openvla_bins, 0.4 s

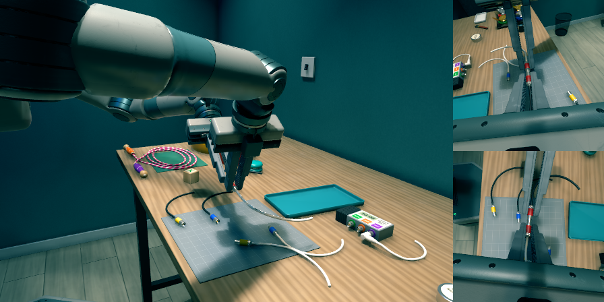R 16 69 720, -15 72 68, 95 -8 29, 12. L 1 55 763, 25 76 -60, -95 8 -29, 12. Camera 379, 0 -96 -28

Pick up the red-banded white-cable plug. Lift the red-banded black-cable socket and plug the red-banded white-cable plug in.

126 126 133 128 128 128 0 128 128 128 128 128 128 0
